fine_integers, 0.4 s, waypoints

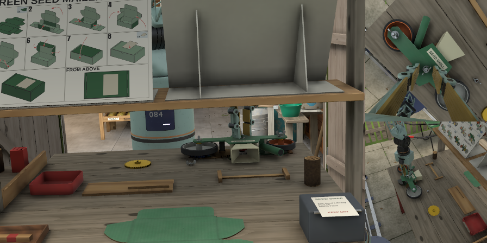R 570 314 940, 0 0 -100, 66 -75 0, 41. Camera 2398 171 1363, -98 -3 -21, -2 100 -5
57026,31445,93960,-29407,-11050,-46,4104

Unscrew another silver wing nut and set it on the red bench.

57019,31395,93964,-29399,-11076,-49,102
